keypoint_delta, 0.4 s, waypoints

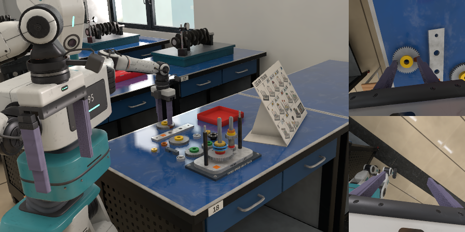R -219 333 675, 0 100 0, -34 0 -94, 128. L -89 699 1860, 0 100 0, 67 0 -74, 61. Base. Camera 731, -2 34 94, 100 6 0

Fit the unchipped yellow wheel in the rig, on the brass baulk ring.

R500500500 L509458473 B500500500
